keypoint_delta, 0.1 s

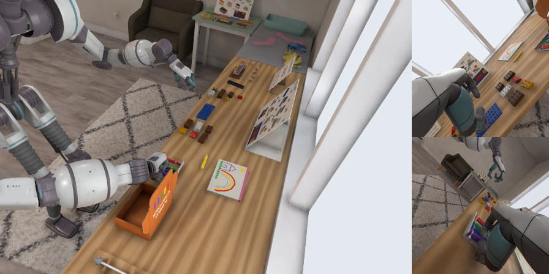R -88 904 767, 28 94 19, 28 -27 92, 1, tips 24 43 133, 27 72 135, 9 56 79. L -8 751 1235, 32 95 4, -80 25 55, 13, tips 24 -35 133, 26 -82 135, 9 -55 93. Base. Camera 916, 8 66 75, 99 -12 0

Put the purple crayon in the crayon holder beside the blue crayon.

R500501500499502495501500504t500499500i500500500m500500501 L500500500497501502504499497t500501500i499500500m500500500 B500500500
